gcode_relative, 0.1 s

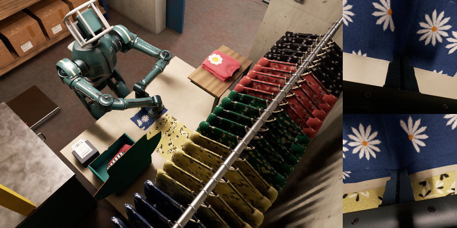R 518 39 30, -7 1 -100, 0 100 0, 2. L 397 37 30, 7 1 -100, 0 -100 -1, 4. Base. Camera 1166 -603 1501, -34 42 -84, 75 66 3

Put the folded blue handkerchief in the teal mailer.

T1 G91 G1 X-0.1 Y-0.4 Z12.8 A0.0 B0.0 C0.0 S5.6
T2 G91 G1 X0.6 Y-0.7 Z11.5 A0.0 B0.0 C0.0 S5.8
